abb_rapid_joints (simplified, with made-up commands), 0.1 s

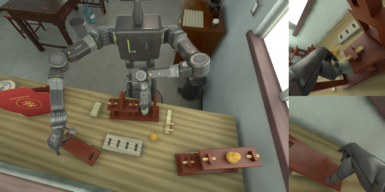R joints 98 45 -120 59 -105 45 -123, 653 -447 93, 0 0 -100, 88 -48 0, 67, tips 15 -10 123, 15 101 125, 7 43 74, -10 40 66, -21 39 59. L joints 102 19 -108 119 55 -86 97, 420 29 136, 1 17 -98, -100 8 0, 12, tips 17 -29 124, 16 -66 125, 7 -45 63, -10 -43 56, -22 -42 51. Torso joints 292. Base. Camera 827 25 947, -51 0 -86, 2 100 -1
T_ROB_R: MoveAbsJ [97.9,44.8,-119.6,59.3,-105.4,44.6,-122.7], v10, fine, tool0;
T_ROB_R: g_MoveTo 67.4;
T_ROB_R: Set_thumb [15.4,-10.0,123.4];
T_ROB_R: Set_index [14.9,101.4,125.1];
T_ROB_R: Set_middle [6.6,43.4,73.7];
T_ROB_R: Set_ring [-10.1,39.9,66.3];
T_ROB_R: Set_little [-21.3,39.0,59.4];
T_ROB_L: MoveAbsJ [102.1,18.7,-107.6,118.7,55.0,-86.4,97.2], v10, fine, tool0;
T_ROB_L: g_MoveTo 11.5;
T_ROB_L: Set_thumb [16.6,-28.7,124.2];
T_ROB_L: Set_index [15.7,-65.6,125.2];
T_ROB_L: Set_middle [6.9,-44.8,62.9];
T_ROB_L: Set_ring [-10.1,-43.2,55.6];
T_ROB_L: Set_little [-22.1,-42.3,50.9];
Set_torso [292.4];
Set_base [0.0,0.0,0.0];

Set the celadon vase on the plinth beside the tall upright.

T_ROB_R: g_MoveTo 68.5;
T_ROB_R: Set_thumb [15.4,-10.6,123.7];
T_ROB_R: Set_index [14.9,104.7,123.8];
T_ROB_R: Set_middle [6.6,43.4,73.8];
T_ROB_R: Set_ring [-10.1,39.8,66.3];
T_ROB_R: Set_little [-21.1,39.0,59.5];
T_ROB_L: g_MoveTo 26.1;
T_ROB_L: Set_thumb [15.6,-15.7,124.2];
T_ROB_L: Set_index [15.7,-78.6,125.2];
T_ROB_L: Set_middle [6.9,-43.8,69.9];
T_ROB_L: Set_ring [-10.1,-42.2,59.6];
T_ROB_L: Set_little [-22.1,-41.3,52.9];
Set_base [0.3,0.0,0.0];
